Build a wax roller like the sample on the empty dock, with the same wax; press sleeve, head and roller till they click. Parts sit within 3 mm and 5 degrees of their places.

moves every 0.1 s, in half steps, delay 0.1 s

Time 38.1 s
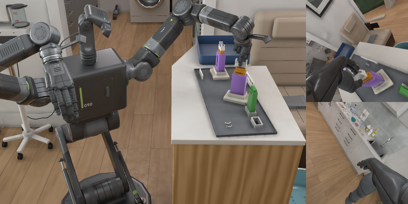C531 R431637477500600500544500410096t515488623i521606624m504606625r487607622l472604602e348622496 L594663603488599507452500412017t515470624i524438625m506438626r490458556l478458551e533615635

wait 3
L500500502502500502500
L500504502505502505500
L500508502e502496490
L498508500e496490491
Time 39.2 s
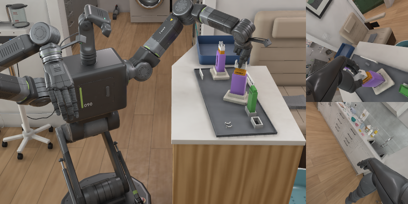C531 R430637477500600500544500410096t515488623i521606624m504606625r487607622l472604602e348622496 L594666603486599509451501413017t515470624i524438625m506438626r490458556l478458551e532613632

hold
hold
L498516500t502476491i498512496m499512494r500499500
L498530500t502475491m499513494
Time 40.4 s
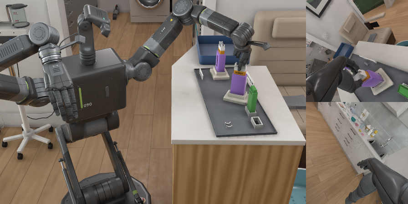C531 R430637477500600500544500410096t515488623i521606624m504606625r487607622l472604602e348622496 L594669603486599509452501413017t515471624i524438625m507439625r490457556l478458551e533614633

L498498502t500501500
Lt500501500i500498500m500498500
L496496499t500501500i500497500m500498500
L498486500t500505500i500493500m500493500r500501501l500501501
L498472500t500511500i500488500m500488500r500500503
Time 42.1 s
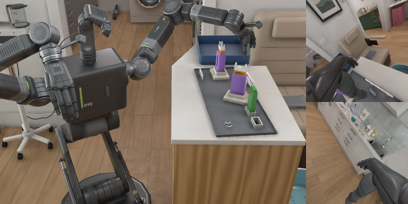C531 R430637477500600500544500410096t515488623i521606624m504606625r487607622l472604602e348622496 L610663634522598503446514417082t514502624i523405626m506405625r490460566l479461559e521622658

L512604529499502487500
L504606511
L500602500
L498592498
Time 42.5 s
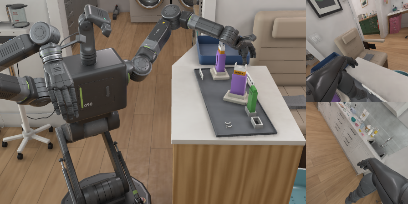C531 R430637477500600500544500410096t515488623i521606624m504606625r487607622l472604602e348622496 L614682642532595500446518418082t514502624i523405626m506405625r490460566l479461559e519631665

L498566500
L498544500
L498518500
hold
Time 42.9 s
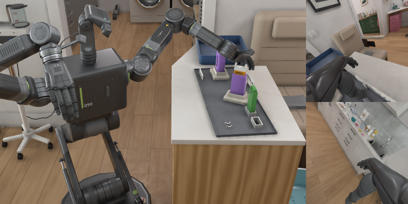C531 R431637477500600500544500410096t515488623i521606624m504606625r487607622l472604602e348622496 L614697642532595500446518418082t514502624i523405626m506405625r490460566l479461559e522634665

hold
hold
hold
L507512497
L513526495
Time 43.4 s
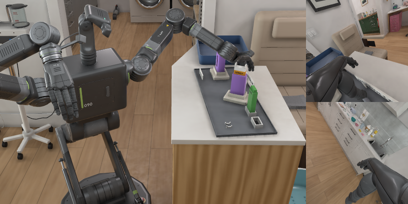C531 R430637477500600500544500410096t515488623i521606624m504606625r487607622l472604602e348622496 L614698642532595500446518418082t514502624i523405626m506405625r490460566l479461559e523634665

L513536497
L504534499
L490520500
L480506500
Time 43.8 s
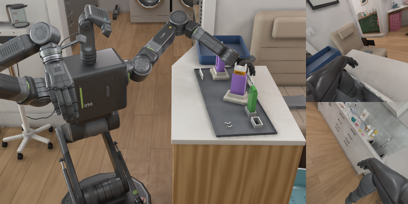C531 R431637477500600500544500410096t515488623i521606624m504606625r487607622l472604602e348622496 L615706642531595500446518418082t514502624i523405626m506405625r490460566l479461559e526637664

L471496502
L467496503
L467498503
L467498503
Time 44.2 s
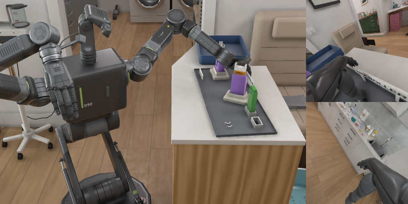C531 R430637477500600500544500410096t515488623i521606624m504606625r487607622l472604602e348622496 L610706642532595500446518418082t514502624i523405626m506405625r490460566l479461559e523636665

L469498500
L475496501
L488490500
L500482500
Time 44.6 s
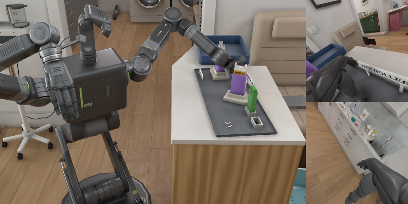C531 R430637477500600500544500410096t515488623i521606624m504606625r487607622l472604602e348622496 L605706643532595500446518418082t514502624i523405626m506405625r490460566l479461559e519634667

L502468498
L500462498
L498470498
L498486498500502500500
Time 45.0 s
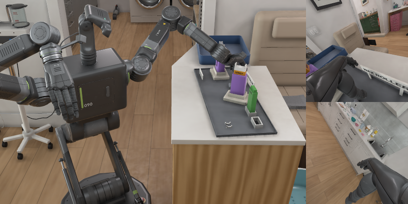C531 R431637477500600500544500410096t515488623i521606624m504606625r487607622l472604602e348622496 L605700643532595500446518418082t514502624i523405626m506405625r490460566l479461559e518632667

L500496498
hold
hold
hold
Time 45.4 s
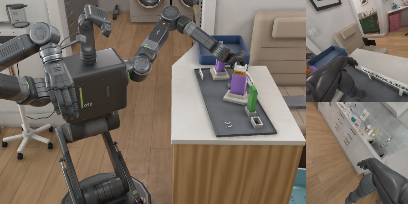C531 R431637477500600500544500410096t515488623i521606624m504606625r487607622l472604602e348622496 L606700643532595500445518418082t514502624i523405626m506405625r490460566l479461559e517632667

L498486498t501496500i500502500m500503500
L496472497500502500500t501491500i500508500m500508500
L493458496502510502500t500487500i500511500m500512500
L489454494501520506500t500487500i500511500m500512500
L482462490502538511500t500488500i500511500m500512500
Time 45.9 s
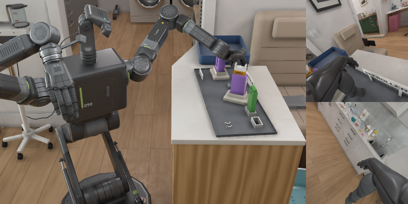C531 R430637477500600500544500410096t515488623i521606624m504606625r487607622l472604602e348622496 L605695643531595500443518420066t515494624i523413626m506413625r490460566l479461559e515630667

L474478486503552517500t500489500i500511500m500512500e450510533
L469492483504564519500t500501500i500501500m500501500e451546547
L468498479508572520500t500494499i500504499m500503499r500500499l500499500e460578555
L466504477510576519500t499500500i500503500m500503500r499500500e470584547
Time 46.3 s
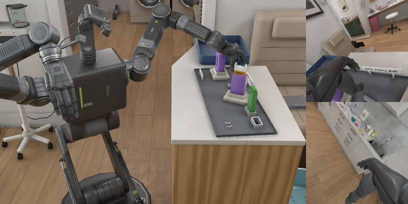C531 R430637477500600500544500410096t515488623i521606624m504606625r487607622l472604602e348622496 L599691640518598492416511447044t515483624i523423626m506424625r490460566l479461559e504637676

L466510477514576519500t500496500i500505500m500505500l500500501e482580535
L470530479515568515500t500500501i500500501m500500501e489560522
L474546478514560511500t501488498i500505499m500505499r500500499l500500499
L479546483511542506500t500499500i500502500m500501500r501500500l501500500
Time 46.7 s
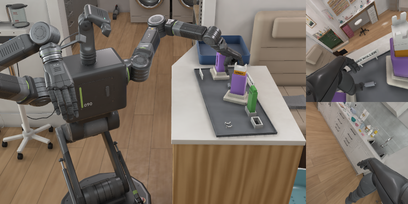C531 R430637477500600500544500410096t515488623i521606624m504606625r487607622l472604602e348622496 L593694636504600495401504489037t515480624i523427626m506428625r490460566l479461560e501648681

L486534489507526506500t500495499i500505499m500504499
L491518494504512503500t500503501i500499500m500499500l500500501
hold
hold
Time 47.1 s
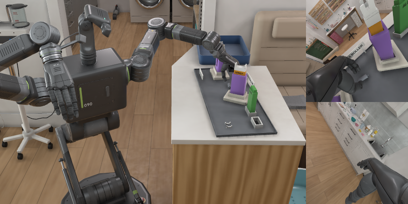C531 R430637477500600500544500410096t515488623i521606624m504606625r487607622l472604602e348622496 L590701634500600500401500511028t515475624i523431625m506431625r490460566l479461560e501651682

hold
Lt500501500
hold
L501496496
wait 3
